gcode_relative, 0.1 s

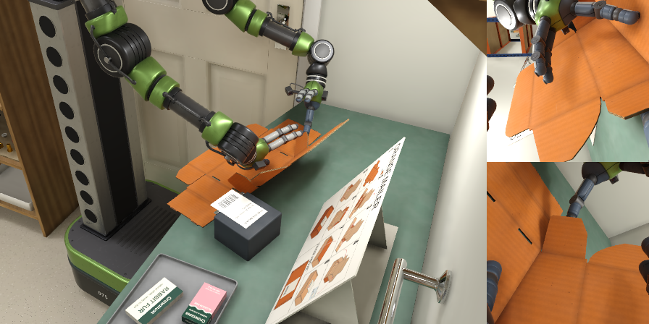R 561 14 78, 22 93 -31, 50 17 85, 126, tips 0 -72 147, 12 74 147, -12 74 147. L 578 121 116, 23 -96 -13, 6 15 -99, 126, tips 0 76 145, 12 -74 147, -12 -74 147. Base. Camera 1040 -990 908, -40 67 -62, 85 52 2

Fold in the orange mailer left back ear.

T2 G91 G1 X-5.5 Y-8.7 Z2.6
